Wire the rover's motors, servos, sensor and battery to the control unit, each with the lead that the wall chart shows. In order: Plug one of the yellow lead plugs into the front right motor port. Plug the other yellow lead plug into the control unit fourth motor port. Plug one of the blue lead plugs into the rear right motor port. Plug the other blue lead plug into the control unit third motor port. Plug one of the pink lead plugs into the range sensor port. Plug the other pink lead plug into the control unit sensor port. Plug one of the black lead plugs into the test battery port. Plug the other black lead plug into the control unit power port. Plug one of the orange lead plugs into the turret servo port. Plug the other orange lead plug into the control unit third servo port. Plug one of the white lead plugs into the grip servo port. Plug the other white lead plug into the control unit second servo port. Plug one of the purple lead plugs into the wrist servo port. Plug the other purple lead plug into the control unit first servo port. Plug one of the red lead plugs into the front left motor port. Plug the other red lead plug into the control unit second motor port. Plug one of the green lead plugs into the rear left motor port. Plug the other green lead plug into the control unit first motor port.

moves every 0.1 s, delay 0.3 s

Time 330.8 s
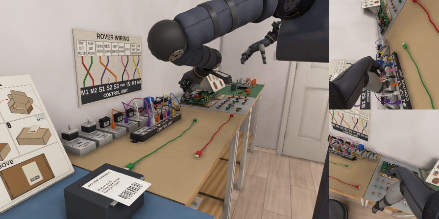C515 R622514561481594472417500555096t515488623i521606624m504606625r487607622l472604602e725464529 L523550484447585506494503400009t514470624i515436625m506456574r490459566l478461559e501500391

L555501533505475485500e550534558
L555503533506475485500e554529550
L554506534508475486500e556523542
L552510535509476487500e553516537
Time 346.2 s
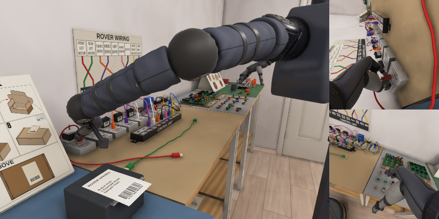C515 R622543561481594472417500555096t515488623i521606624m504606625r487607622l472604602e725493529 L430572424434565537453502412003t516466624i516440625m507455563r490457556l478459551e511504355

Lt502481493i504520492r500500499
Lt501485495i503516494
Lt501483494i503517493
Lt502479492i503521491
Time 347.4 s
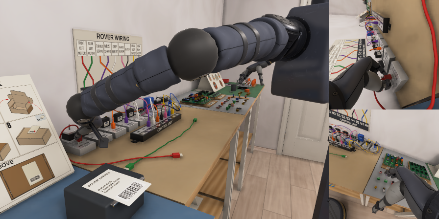C515 R622543561481594472417500555096t515488623i521606624m504606625r487607622l472604602e725493529 L430572424434566536453501412004t516466624i515440626m507454562r490457556l478458551e511504355

L500499500m500501501l501501501
Lt500494499m499500501
hold
hold
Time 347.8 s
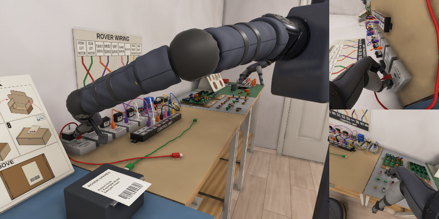C515 R622543561481594472417500555096t515488623i521606624m504606625r487607622l472604602e725493529 L429570424433566535453500412004t517467624i516440626m507455563r490457556l478458551e512504355

hold
L500499502i501506498m500500501r500501501l500500501 B500500501
R498500500 L500500504 B500500505
R495500500500499500500 L500500505500501500500m500500501 B500500509
R493500500 L500500504t500494498 B500500511
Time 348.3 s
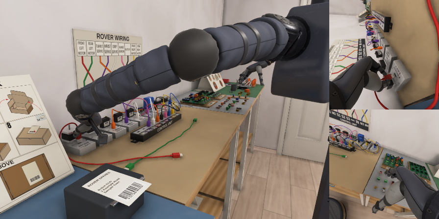C515 R622543561481594472417500555096t515488623i521606624m504606625r487607622l472604602e725493529 L429570424433566536453500412004t516467625i516440626m506455564r490457557l479459552e512504355

R495500499500499500500 L500500504e496494503 B500500509
R499500499 L500500505
R504500500 L501499507500501500500
R507500501500501500500 L500499509
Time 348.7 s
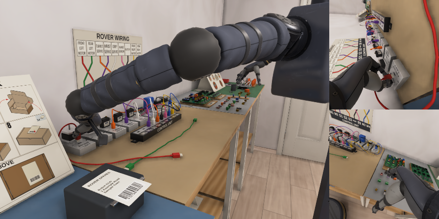C515 R617543560482594471415500552096t515488623i521606624m504606625r487607622l472604602e721493533 L429570421433566534455500411004t516467625i516440625m506456564r490458558l478459553e512503353

R506500501 L500500507500501500500
R503500500500501500500 L500500504
R501500500
hold
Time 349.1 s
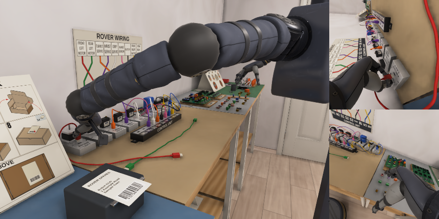C515 R618543560482594471415500552096t515488623i521606624m504606625r487607622l472604602e722493533 L429570423433566535454500411004t516467624i516440625m506456564r490458558l478459553e511502354

hold
L500500499
R501500500 L500500497 B500500498
R503500500 L500500495500499500500 B500500494
R506500500500501500500 L501500493 B500500490
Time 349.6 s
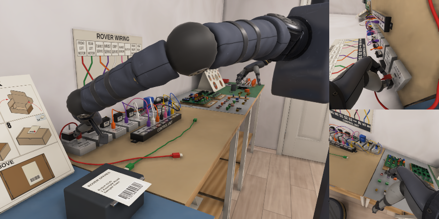C515 R619543560482594471415500553096t515488623i521606624m504606625r487607622l472604602e722493532 L429570424433566535454500411004t516467624i516440625m506456564r490458558l478459553e511502354

R508500500500502500500 L501499492500499500500 B500500486
R508500500500502500500 L500499489500498500500 B500500484
R507500500 L500500485500497500500 B500500481
R505500500500501500500 L500500480500497500500 B500500480
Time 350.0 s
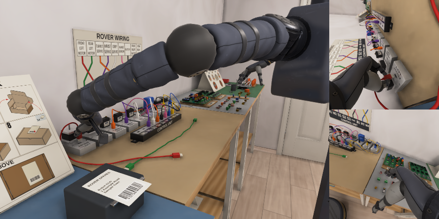C515 R623543561481594472417500555096t515488623i521606624m504606625r487607622l472604602e725493530 L429570426434566536453500412004t516467624i516440625m506456564r490458558l478459553e511502355

R504500500 L501500476500497500500 B500500478
R504500500500501500500 L501500473500496500500 B500500478
R503499500 L500500472500496500500 B500500477
R502499500 L500500471500496500500 B500500478
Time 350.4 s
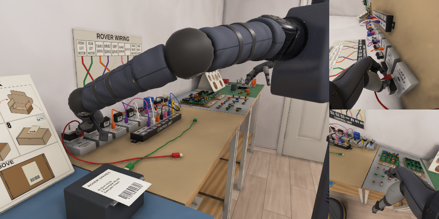C515 R634543561479594473422500562096t515488623i521606624m504606625r487607622l472604602e734493520 L429570430434566537451501413004t516467624i516440625m506456564r490458558l478459553e510504359

L500500471500496500500t499494498m500500501 B500500479
R499500500 L500500471500496500500 B500500481
R497500500 L500500472500496500500 B500500482
R496500500500499500500 L500500475500496500500 B500500485
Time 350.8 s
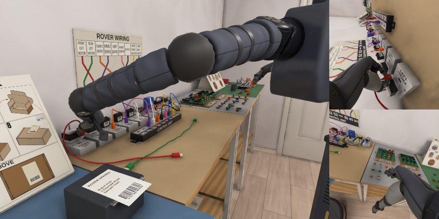C515 R644543560477594475426500567096t515488623i521606624m504606625r487607622l472604602e740493512 L430570431435566538451501413004t516467624i516440625m506456565r490458558l478459553e512506360

R496500501 L500500478500496500500 B500500488
R495500501500499500500 L500500480499497500500e508498492 B500500491
R493500501500499500500 L500499483500498500500e505496494 B501500494
R492500501500498500500 L500500487500498500500e505498495
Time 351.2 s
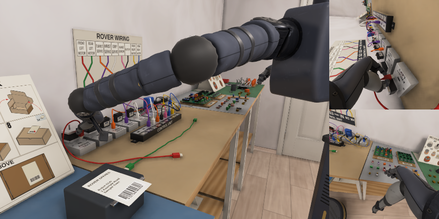C515 R649543559476594476429500570096t515488623i521606624m504606625r487607622l472604602e743493508 L429570429434566537452501412004t516467624i516440625m506456565r490458558l478459553e513507361

R493500501 L499500490500498500500
R494500501500499500500 L500500492
L500500494
R499500500
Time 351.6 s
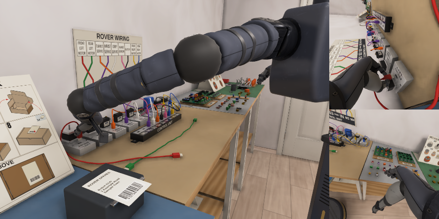C515 R648543560476594476428500570096t515488623i521606624m504606625r487607622l472604602e743493509 L429570425434566536453500412004t516467624i516440625m506456565r490458558l478459553e514506361

L500500499
hold
R499500500
hold
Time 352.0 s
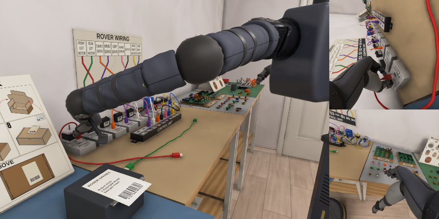C515 R646543560476594476428500569096t515488623i521606624m504606625r487607622l472604602e742493511 L429570423433566535454501411004t516467624i516440625m506456565r490458558l478459553e515506360

R501500500 L500500501
R500500500 L500500500
L501501501501501500500
L502503502502501499500
L501504502e500511502
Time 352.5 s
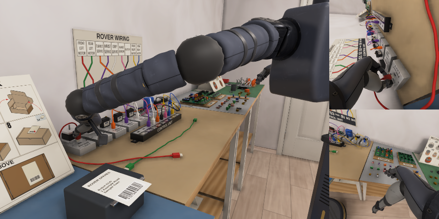C515 R646543560476594476428500569096t515488623i521606624m504606625r487607622l472604602e742493511 L429570423433566535454501411004t516467624i516440625m506456565r490458558l478459553e515506360

L500504501e502511501
L500504500501501500500e503509501
L500504499e501508502
L500503499501500499500e503509501
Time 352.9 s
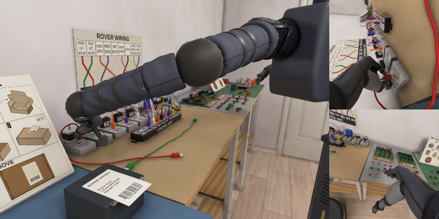C515 R646543560476594476428500569096t515488623i521606624m504606625r487607622l472604602e742493511 L430571424434566537453503412004t516467624i516440625m506456565r490458558l478459553e516510360

L500504499502499499500
L499503499501500499500t501494499i501507498
Lt502492498i501508497
L499501500500500500500t502494499i501507498m500500499r499499499
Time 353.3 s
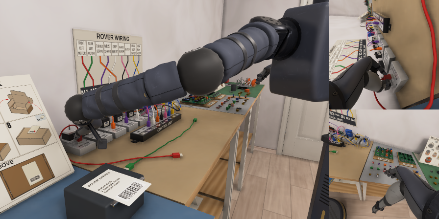C515 R646543560476594476428500569096t515488623i521606624m504606625r487607622l472604602e742493511 L430572424435565538452504412004t515467624i516440625m506456565r490458558l478459553e516513361

L500501500t502492498i501508498l500500499
Lt502490497i501509497
Lt501493498i501507498m500499499r500500499
Lt501494498i501506498
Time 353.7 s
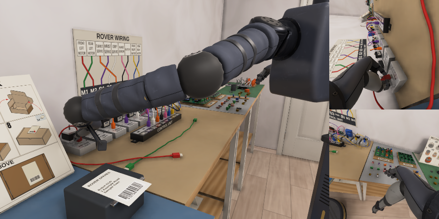C515 R646543560476594476428500569096t515488623i521606624m504606625r487607622l472604602e742493511 L429573424435565539453505412004t515467624i516440625m506456565r490457557l478459553e516514361

Lm500500501r500500501
Ll501500501
hold
L500501500t501490497i501510497
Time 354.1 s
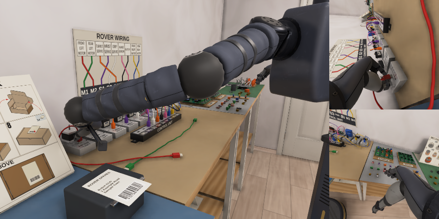C515 R646543560476594476428500569096t515488623i521606624m504606625r487607622l472604602e742493511 L430573424435565539453505412004t515467624i516440625m506455564r490457557l478459552e516514361

L499503500501499499500t502485495i503515495e502507501
L499504499t502484495i503516494m500500499r500500499l500500499e503511502
L499505499501499499500t503481494i503519493r500500498e503511502
L499506498501498499500t504478492i504522491e504509501
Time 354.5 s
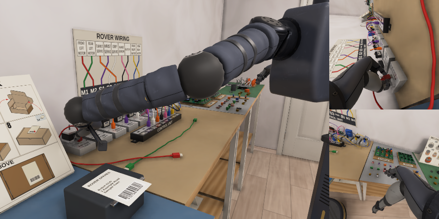C515 R646543560476594476428500569096t515488623i521606624m504606625r487607622l472604602e742493511 L430573424435565539453505412003t515466624i516440625m506455565r490457558l478459553e516514361

L499507498502498499500t505475489i505525488m500500499e503510502
L498508499t506472488i506529486e502510503
L498509499501498499500t506470486i506532483e502510503
L498509498t507468484i507533482l500499499e502508502
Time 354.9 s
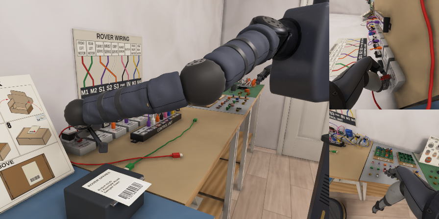C515 R646543560476594476428500569096t515488623i521606624m504606625r487607622l472604602e742493511 L430574423435565539455508411002t514464624i517440625m506455564r490457556l478459551e518519362

Lr500499499
hold
hold
L498510497500500499500
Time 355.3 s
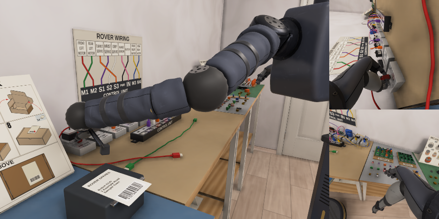C515 R647543560476594476428500569096t515488623i521606624m504606625r487607622l472604602e742493511 L429574423435564540456510411001t513464623i516440625m506455563r490457556l478458551e519522362

L498511497501501499500e500509505
L497512497501501498500e500511507
L497513497500501498500t509470485e500511507
hold
